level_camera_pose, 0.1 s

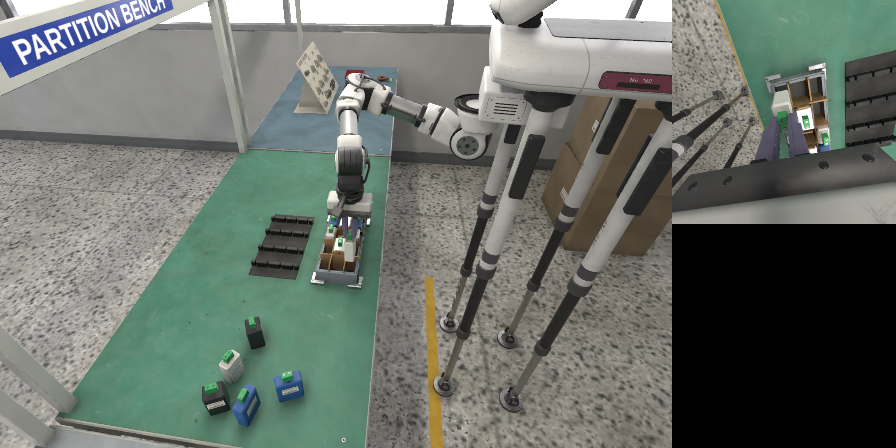R 22 672 760, 0 100 0, -99 0 15, 12. Base. Camera 852, -2 64 76, 100 2 0
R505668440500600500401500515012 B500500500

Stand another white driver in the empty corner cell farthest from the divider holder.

R506672440500600500401500516000
